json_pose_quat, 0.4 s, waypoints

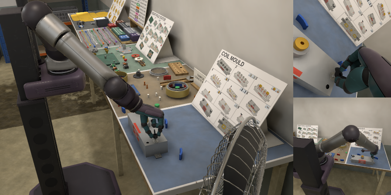R 337 -488 88, 5 -21 -98, 100 0 5, 5, tips 16 33 124, 16 61 126, 6 45 64, -11 43 57, -22 42 51. Base. Camera 46 -1335 706, 26 85 -46, 95 -32 -4
{"arm": {"position": [0.337, -0.488, 0.088], "rotation": [0.094, 0.704, 0.702, -0.056], "gripper": 0.005, "thumb": [0.016, 0.033, 0.124], "index": [0.016, 0.061, 0.126], "middle": [0.006, 0.045, 0.064], "ring": [-0.011, 0.043, 0.057], "little": [-0.022, 0.042, 0.051]}, "base": [0.000, 0.000, 0.000]}

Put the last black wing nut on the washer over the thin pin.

{"arm": {"position": [0.336, -0.488, 0.077], "rotation": [0.095, 0.704, 0.702, -0.056], "gripper": 0.000, "thumb": [0.016, 0.039, 0.122], "index": [0.017, 0.053, 0.124]}}
